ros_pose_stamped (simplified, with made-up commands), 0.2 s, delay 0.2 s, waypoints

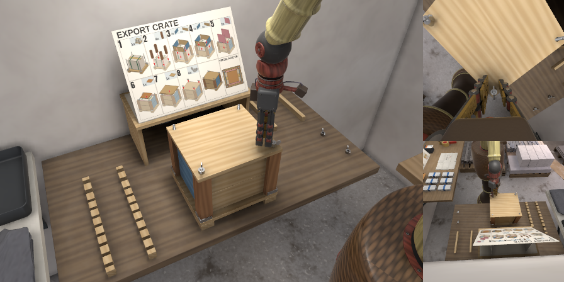R 547 -116 268, -1 0 -100, 58 -81 0, 26. Base. Camera 86 478 917, 57 -48 -67, -67 -75 -3
pose: {position: {x: 0.5467, y: -0.1156, z: 0.2683}, orientation: {x: -0.952, y: -0.305, z: 0.003, w: 0.001}}
gripper: {position: 0.0258}
base: {forward: 0.0000, left: 0.0000, turn_left: 0.000}

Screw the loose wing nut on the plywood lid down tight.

pose: {position: {x: 0.5600, y: -0.1079, z: 0.2695}, orientation: {x: -0.952, y: -0.306, z: 0.002, w: 0.002}}
gripper: {position: 0.0000}
base: {forward: -0.0006, left: -0.0005, turn_left: 0.000}
